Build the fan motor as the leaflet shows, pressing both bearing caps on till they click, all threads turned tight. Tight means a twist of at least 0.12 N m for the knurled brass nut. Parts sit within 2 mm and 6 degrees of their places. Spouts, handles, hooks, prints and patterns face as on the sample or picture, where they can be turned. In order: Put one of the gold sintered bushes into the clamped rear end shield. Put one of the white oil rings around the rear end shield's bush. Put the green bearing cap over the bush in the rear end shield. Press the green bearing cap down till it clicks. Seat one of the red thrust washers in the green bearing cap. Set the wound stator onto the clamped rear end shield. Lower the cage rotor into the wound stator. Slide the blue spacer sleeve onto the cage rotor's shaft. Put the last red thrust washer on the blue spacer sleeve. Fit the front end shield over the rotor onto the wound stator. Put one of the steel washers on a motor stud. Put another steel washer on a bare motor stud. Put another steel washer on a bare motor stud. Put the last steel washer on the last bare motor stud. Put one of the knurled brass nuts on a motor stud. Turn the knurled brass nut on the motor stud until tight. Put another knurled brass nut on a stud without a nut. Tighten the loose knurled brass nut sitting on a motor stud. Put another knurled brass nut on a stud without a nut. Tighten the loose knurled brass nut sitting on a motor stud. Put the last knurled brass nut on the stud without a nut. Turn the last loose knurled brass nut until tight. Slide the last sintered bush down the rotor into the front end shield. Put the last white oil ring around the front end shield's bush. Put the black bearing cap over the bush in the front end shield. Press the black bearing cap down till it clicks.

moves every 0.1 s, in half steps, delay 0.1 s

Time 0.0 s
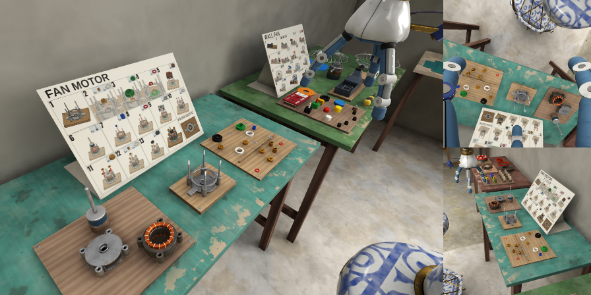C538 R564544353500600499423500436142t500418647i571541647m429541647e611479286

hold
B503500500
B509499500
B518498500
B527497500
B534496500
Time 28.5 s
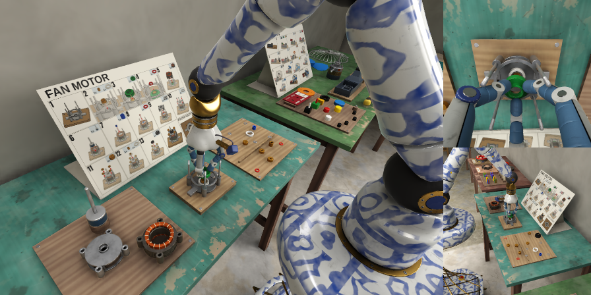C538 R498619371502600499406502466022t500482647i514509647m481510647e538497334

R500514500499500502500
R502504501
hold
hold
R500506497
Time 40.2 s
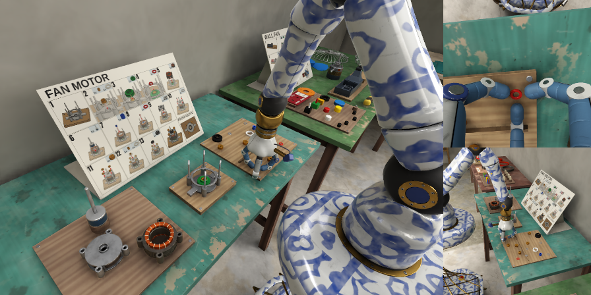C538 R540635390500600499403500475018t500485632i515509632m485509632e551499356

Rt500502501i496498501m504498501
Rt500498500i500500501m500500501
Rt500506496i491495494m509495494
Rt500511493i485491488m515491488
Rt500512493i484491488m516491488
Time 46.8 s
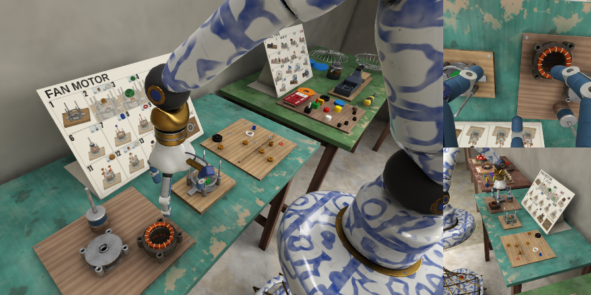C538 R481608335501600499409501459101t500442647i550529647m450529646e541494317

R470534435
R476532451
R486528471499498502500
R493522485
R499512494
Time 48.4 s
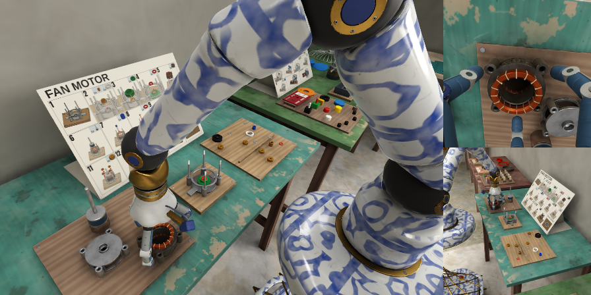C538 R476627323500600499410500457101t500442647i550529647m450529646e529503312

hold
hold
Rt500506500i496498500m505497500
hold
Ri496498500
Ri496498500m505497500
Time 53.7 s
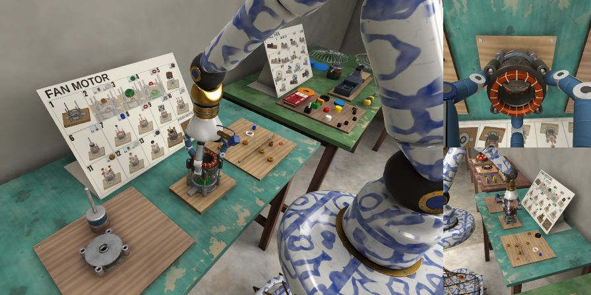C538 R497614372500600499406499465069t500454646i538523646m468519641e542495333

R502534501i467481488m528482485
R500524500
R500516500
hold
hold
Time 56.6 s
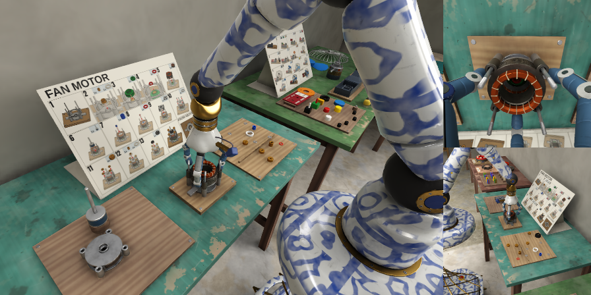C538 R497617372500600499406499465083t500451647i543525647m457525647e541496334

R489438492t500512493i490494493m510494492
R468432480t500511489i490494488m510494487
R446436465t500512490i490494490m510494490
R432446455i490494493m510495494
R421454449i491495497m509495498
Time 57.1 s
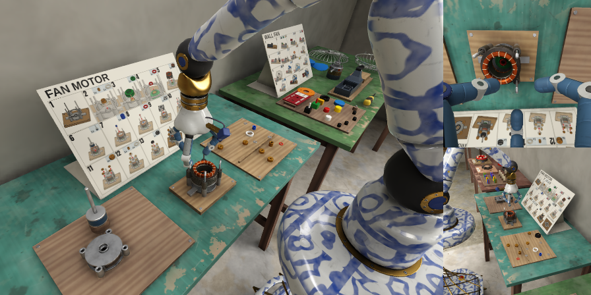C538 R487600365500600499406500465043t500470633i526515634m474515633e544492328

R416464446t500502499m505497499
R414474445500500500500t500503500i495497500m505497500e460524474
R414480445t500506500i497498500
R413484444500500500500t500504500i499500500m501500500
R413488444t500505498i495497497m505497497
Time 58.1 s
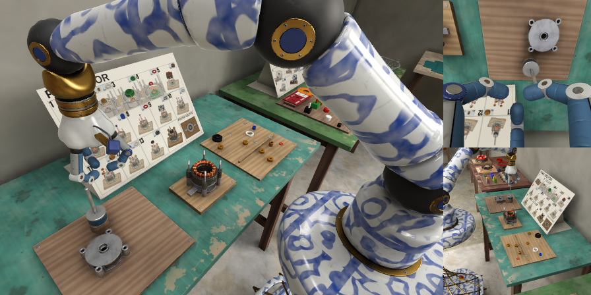C538 R442595335502600500406502466017t500481631i513508630m487508630e520514318

R472524485m495503503
R487522494
R497512498499500502500
Ri501500500
hold
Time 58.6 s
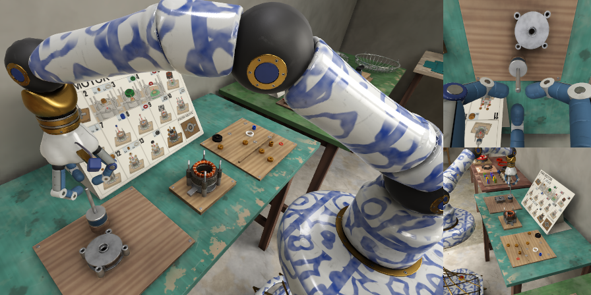C538 R439599333501600500406501466025t500479633i518511632m482511633e516519318

hold
R498536499
R497572498
R497572500
R499552502499500502500e489520495
R500534500
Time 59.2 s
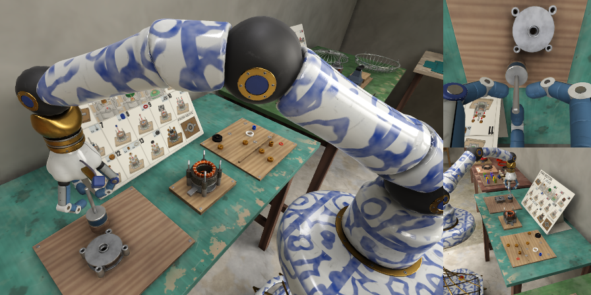C538 R438611333501600500406501466026t500479633i518510632m482511633e514523318

R501524498
R502512501
hold
hold
hold
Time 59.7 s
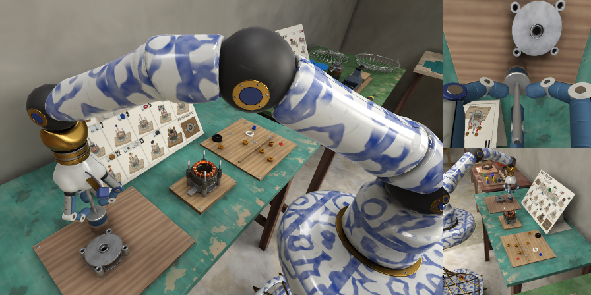C538 R438616333501600499406500466026t500479633i518510632m482511633e513525318

hold
Rt500503500i498499500m502498500
Rt500506500i496498500m504497500
Rm504497500
Rt500504500i496498500m504498500
Rt500504500i496497500m505498500
R500500500t500504500i496497500m505498500
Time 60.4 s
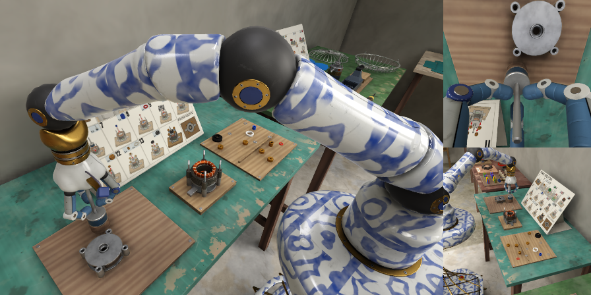C538 R438616333500600499406500466014t500486633i513508633m487507633e513525318

Rt500505500i496497500m504497500
Rt500505500i495498500m504497500
Rt500500499i495498500m504497500
Rt500501499i499500499m501499499
Rt500507495i493496493m508496493
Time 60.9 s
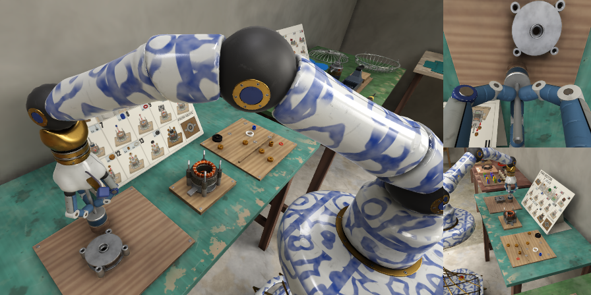C538 R438616333500600499406500466005t500489633i509505634m491505634e513525318

Rt500513491i486492487m514492487
Rt500515489i482490484m518490483
hold
hold
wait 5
R500496500
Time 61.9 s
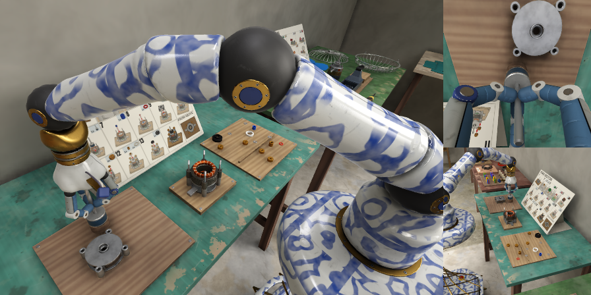C538 R438616333501600499406500466003t500492632i509505632m492505632e513525318

hold
hold
R500480500
R500462500
R504452501
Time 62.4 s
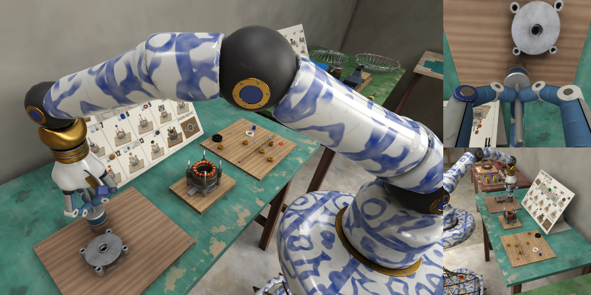C538 R438613333500600499406500466002t500492632i509505632m492505632e514524318

R511448505
R529450518
R550454530
R569458544
R584460551
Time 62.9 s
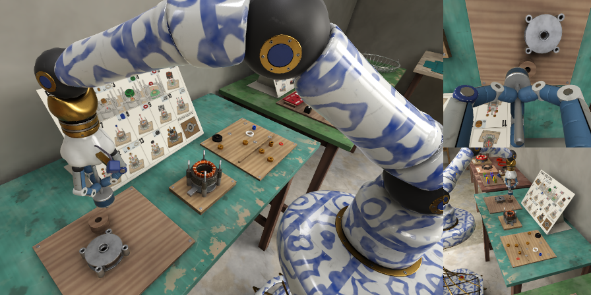C538 R446602338500600499406500466002t500492632i509505632m492505632e519515319

R590464556
R590468556
R592472557e558450511
R594478558
R594484558
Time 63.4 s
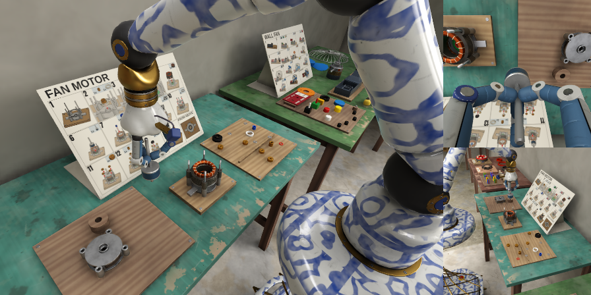C538 R470594353500600499406499466002t500492632i509505632m492505632e536497323

R593490558
R590500556t500513490i483489484
R582512550
R565524540
R545530529
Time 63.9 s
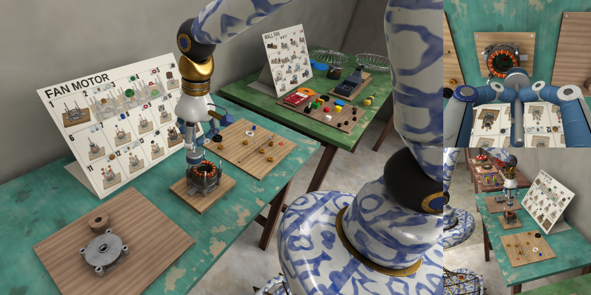C538 R493595368500600499406499466002t500492632i509505632m492505632e549489328

R526530516
R511524505
R502510501
R500500500
hold
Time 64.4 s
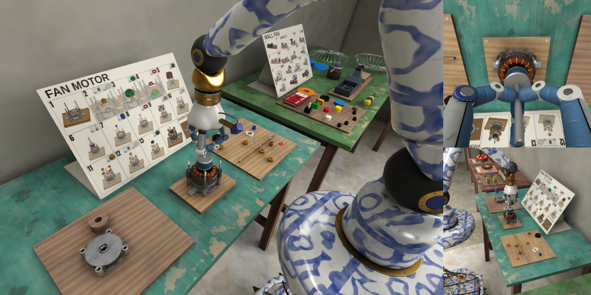C538 R498602371500600499406500466002t500492632i509505632m492505632e549490330

hold
R499506502
R500514503499498502500
R502514501
R502510501499500502500
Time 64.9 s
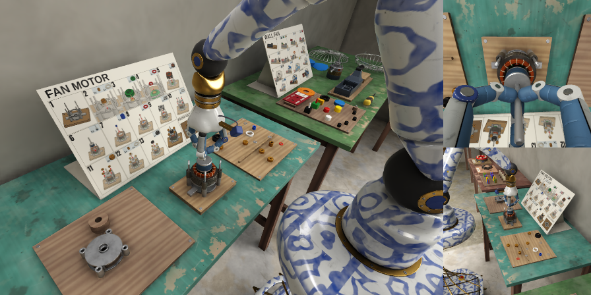C538 R498604371500600499406499465002t500492632i509505632m492505632e548490331

R500510500
R500510500
R501510498
R501510498
R500510500
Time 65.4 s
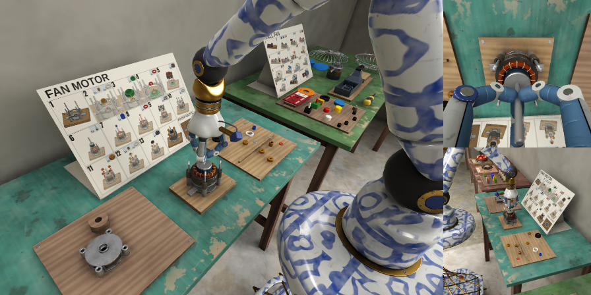C538 R498608371499600498406499465002t500492632i509505632m492505632e546492332

R500510500
R500510500e490506498
R502512501
hold
R502500501
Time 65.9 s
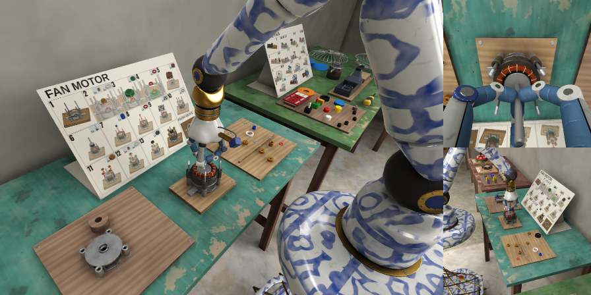C538 R498612371499600498406499465002t500492632i509505632m492505632e543493333

hold
hold
R500502500
R500506500
R500504500
hold
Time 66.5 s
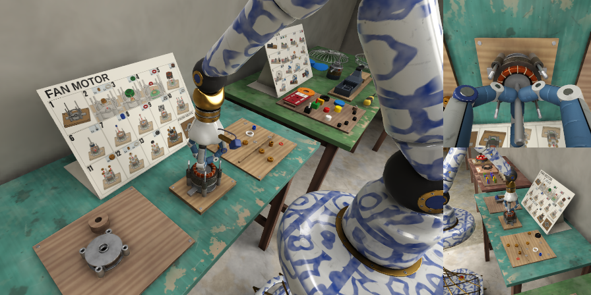C538 R498613371499600498406499466002t500492632i509505632m492505632e543494333

hold
R500496500
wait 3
R500500500t500508495i489493491m511493491
Rt500501499i498499499m502499499
Rt500499500i501500500m499500500
Rt500498500i501501500m499501500
Rt500498500i502501500m498501500
Rt500498500
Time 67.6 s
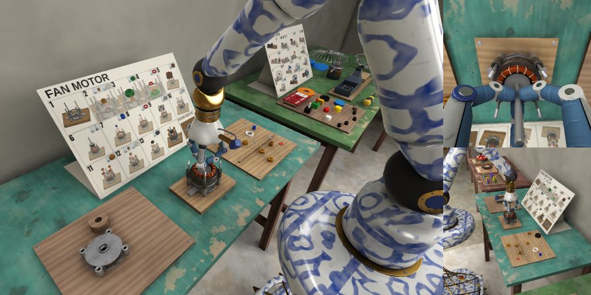C538 R498613371499600498406499466007t500489633i511506633m491506633e543494333

Rt500492500i506504500m493504500
Ri506504500
Ri504503500
Ri502501500
Rm499500500
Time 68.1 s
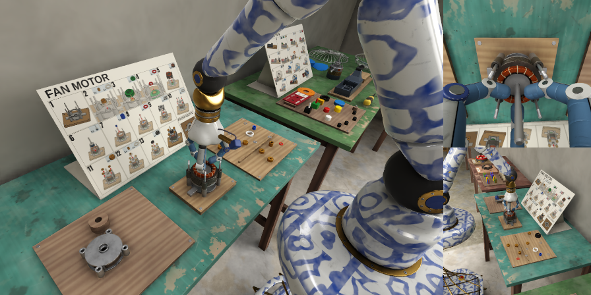C538 R498613371499600498406499466021t500482633i516510633m484510633e543494333

hold
R500500500
R500502500
hold
R500502500
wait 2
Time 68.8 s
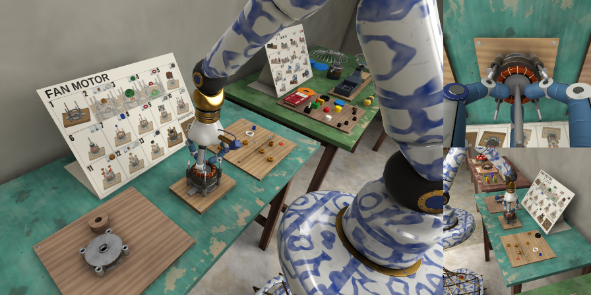C538 R498614371499600498406499466022t500481633i516510632m484509633e543494333

R501482498t500498500i501501500m499501500
R501464498t500496500i503502500m497502500
R502448501t500497500
R500440503i502501500
R504446505
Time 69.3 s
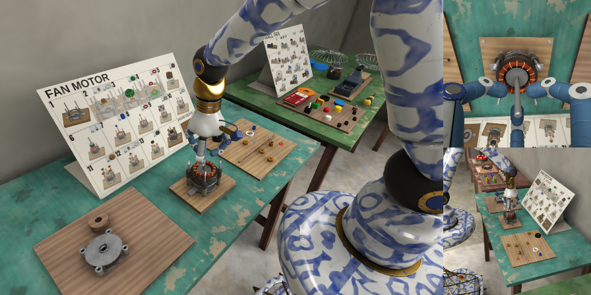C538 R498605371499600499406499465028t500478633i519511632m481511633e546491332

R510458514
R521472537500496500500
R533486557500494500500
R544500577501492498500
R548508588501492498500
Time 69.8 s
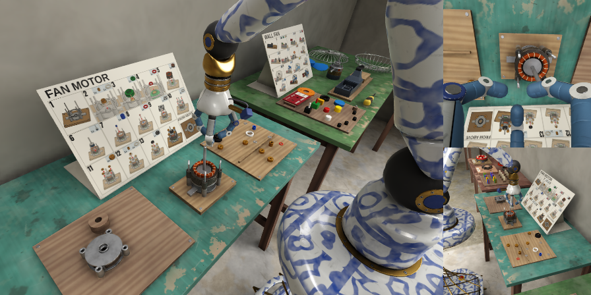C538 R503597381499600498407498463029t500478633i519511633m481511633e552488333

R552516590500492500500
R553520591500492500500
R552522590503492500500e490522549
R552526590503492500500e489526551
R550530589503492500500
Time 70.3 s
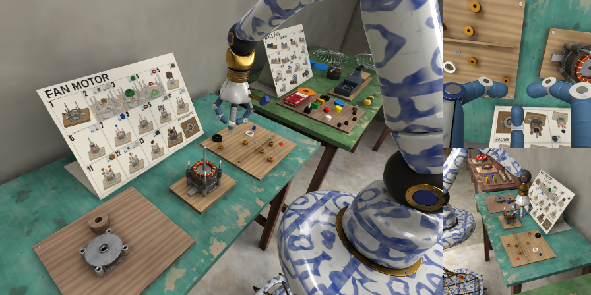C538 R517602405499600498411499455029t500478633i519511633m481511633e551493346

R552532590501492498500
R551532587501492498500
R550534586502492501500
R548538585502492501500
R548542585503492500500
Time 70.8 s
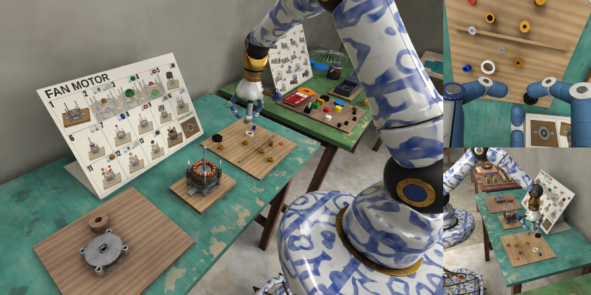C538 R532612432500600498415499448029t500478633i519511633m481511633e552505367

R544544580503492500500
R540544572503494500500
R531544556503496500500
R523540540502496501500
R513532524e501530520
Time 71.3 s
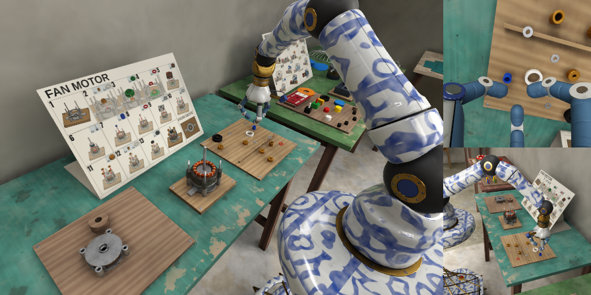C538 R541623448500600499418499443029t500478633i519511633m481511633e555517380

R506524512
R499512504
R500504503
R500500500
hold
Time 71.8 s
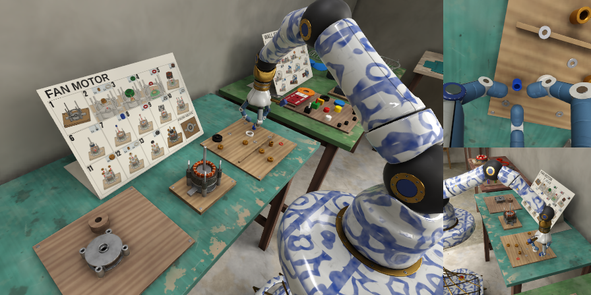C538 R543628451500600499418499443029t500478633i519511633m481511633e555522383

hold
hold
R500516500
R503532500
R503532500
R500520500
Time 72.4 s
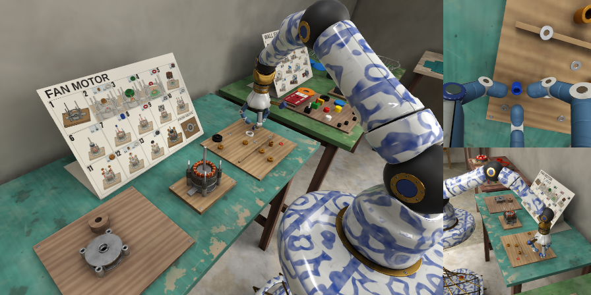C538 R543631451500600499418499443029t500478633i519511633m481511633e555524384

R500510500
hold
hold
hold
Rt500504500i498498500m503498500
Rt500506500i496497500m504497500
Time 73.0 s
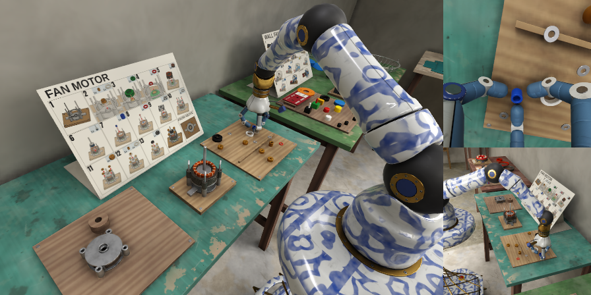C538 R543634451500600499418499443029t500478633i519511633m481511633e555525385

Rm504497500
Rt500504500i496498500m505497500
Rt500504500i495498500m505498500
Rt500504500i496498500m505498500
Rt500504500i496498500m505497500
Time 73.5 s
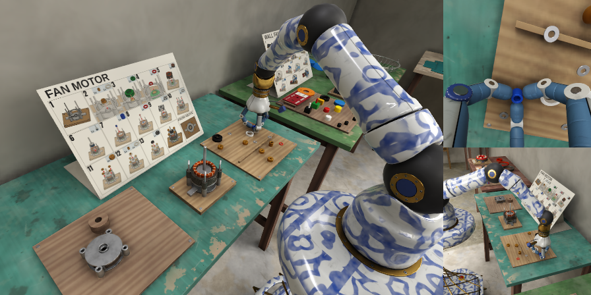C538 R543634451500600499418499443015t500485633i514508633m487508633e555525385

Rt500500499i499499499m501499499
Rt500501498i496498497m503498497
Rt500504496i494496495m506496494
hold
hold
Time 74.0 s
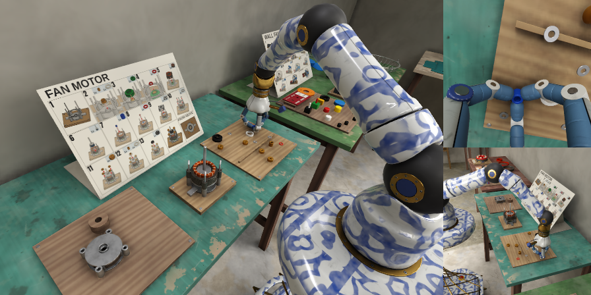C538 R543634451500600499418499443011t500487632i512507632m489506632e555525385

Rm505497497
Ri494498497
hold
Rt500503498
hold
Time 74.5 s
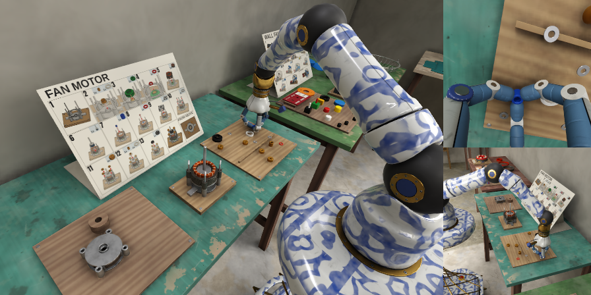C538 R543634451500600499418499443010t500487632i512507632m489506632e555525385

hold
R498486496
R494472488
R483462471500502500500
R473456452500504500500
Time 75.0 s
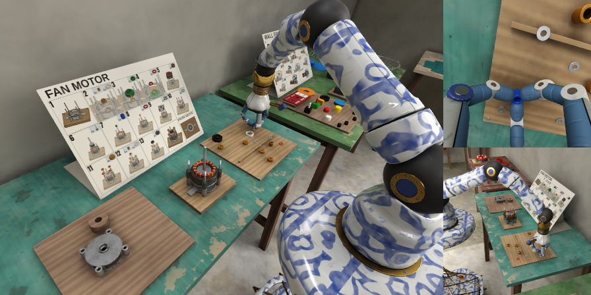C538 R542630449500600499418499443010t500487632i512507632m489506632e555523383

R463450435500506500500
R456448423498508499500
R454450416498508499500
R452452415498508499500e482448429
R452454412498508499500e482454429
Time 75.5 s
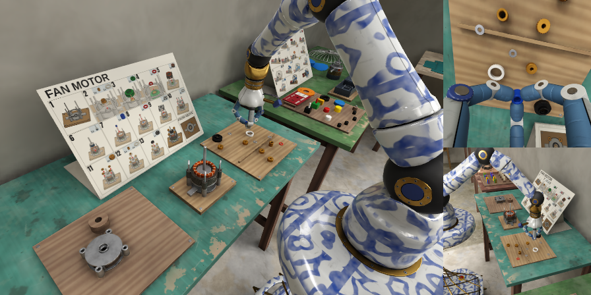C538 R531617430500600500414500448010t500487632i512507632m489506632e551507369

R449456413498508499500
R450458414497508500500
R452460412497508500500
R450460411498508499500
R450462411498508499500i495496497
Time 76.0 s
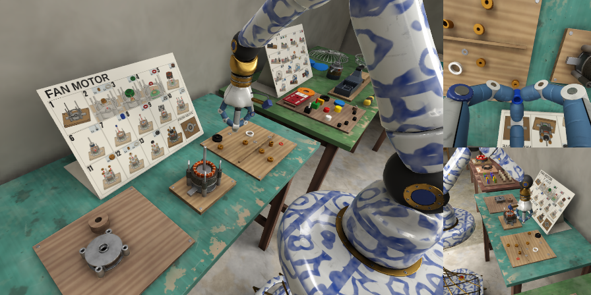C538 R517604404500600500410500456010t500487632i512507632m489506632e550494346

R448464410497508500500
R450466411499508502500
R452468415500508500500e505484447
R456474420498508499500
R459482432498506499500
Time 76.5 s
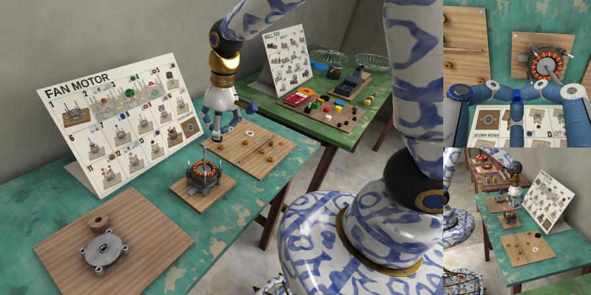C538 R504595380500600500407500463010t500487632i512506632m489506632e552488332

R467490445497504500500
R478500462499504502500
R487508476
hold
R498502499
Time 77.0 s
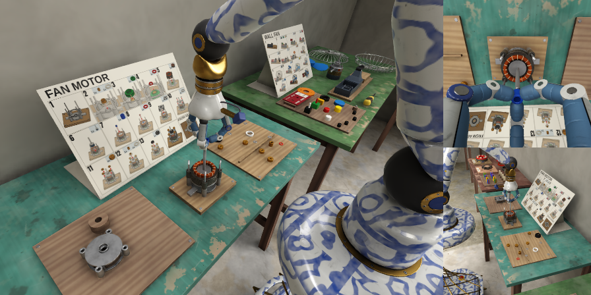C538 R498595371500600500406500466010t500487632i512506632m489506632e552488328

hold
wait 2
Rt500503499i494498496
hold
R500502500
hold
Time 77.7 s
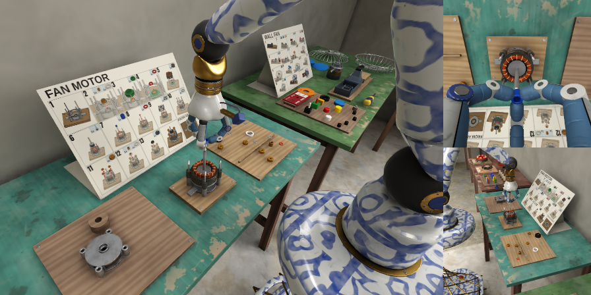C538 R498595371500600500406500466010t500487632i511506632m489506632e552488328

hold
hold
R502506501500500497500
R502512501502500494500
R500516500
R500516500
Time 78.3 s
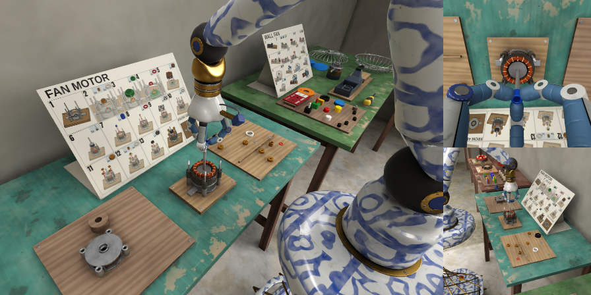C538 R498597371503600500406503465010t500487632i511506632m489506632e550489328

R500518500
R500524500
R500536500
R500546500
R500552500
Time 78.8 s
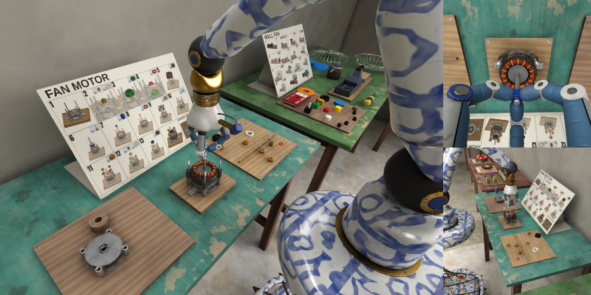C538 R498605371503600500406503466010t500487632i511506632m489506632e545492330

R500552500
R500542500
R500530500
R500520500
R500514500
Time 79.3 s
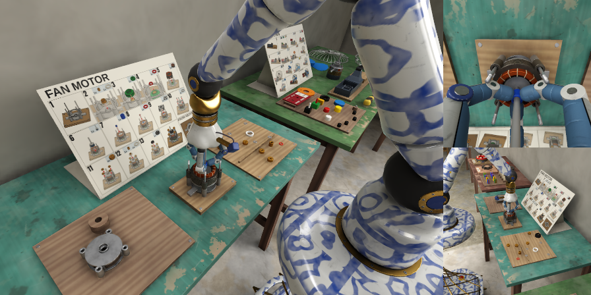C538 R498616371503600500406503466010t500487632i511506632m489506632e540496333

Rt500504498i495497497m504497498
hold
R500500500
hold
Rt500503498i496498498m504498498
Rt500501499i499499499m501499499
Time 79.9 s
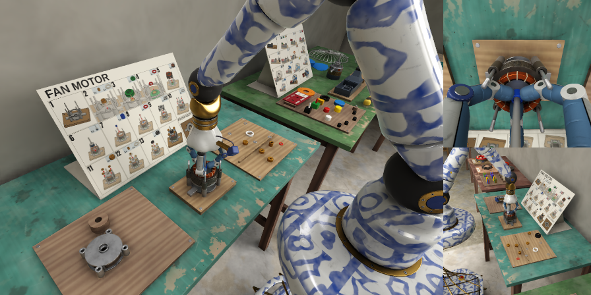C538 R498618371503600501406503466010t500487632i511506632m489506632e540496333

Rt500499500i501500500m499500500
Rt500499500i501501500m499501500
Rt500498500i502501500m498501500
Rt500498500i502502500m497502500
Rt500496500i503502500m496502500
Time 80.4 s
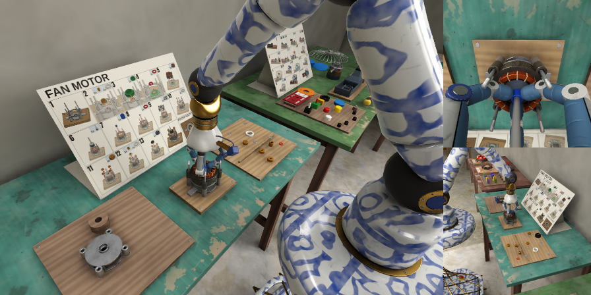C538 R498618371503600500406503466014t500485633i513507632m487506632e540496333

Ri504502500
Rm496502501
Rt500499500i503502501
hold
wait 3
R500486500t500497500i505503501m494504501
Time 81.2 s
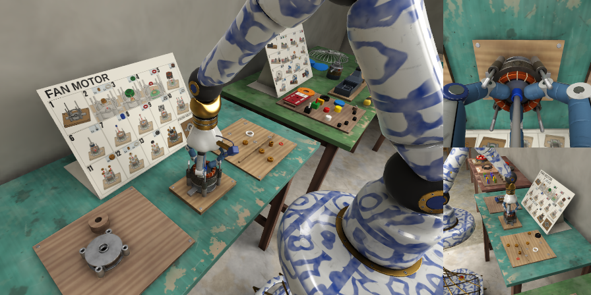C538 R498618371503600501406503466021t500481632i516509631m484508632e540496333

R500466500i505504502m494505502
R500444500i502501501m498502501e524478483
R502430501m501500500e531474480
R508430506500502500500i499499500e536476486
R518436515498506499500e537478492
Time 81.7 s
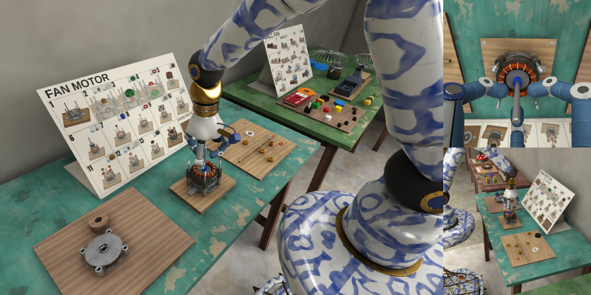C538 R498605371502600501406502466029t500479632i520511633m480512633e547490329

R537452531498510499500
R554470545500514500500
R569490555500516500500
R577504564500518500500
R578516567500520500500
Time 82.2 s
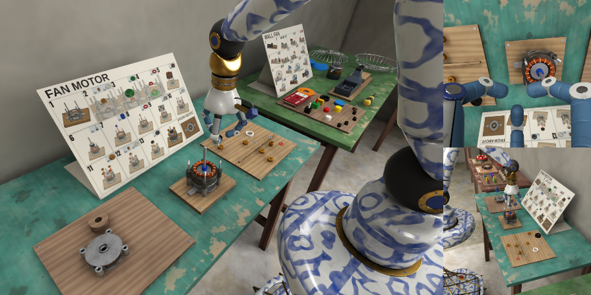C538 R512596382502600500403502477028t500478632i519511633m481511633e555487333

R578522567500520500500
R577528564500520500500
R576532563500520500500
R576536563503520500500
R574538562503518500500e491520545
